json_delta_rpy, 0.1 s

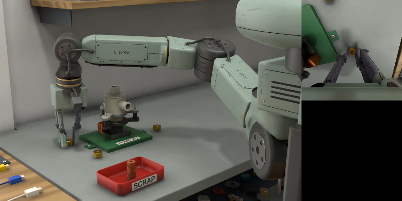R 801 120 21, 10 0 -100, 27 96 3, 20. Camera -213 703 444, 73 -63 -27, -65 -76 -1

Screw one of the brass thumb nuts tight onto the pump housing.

{"arm": {"position": {"x": 0.0, "y": 0.0, "z": 5.4}, "grip": 0.10}}
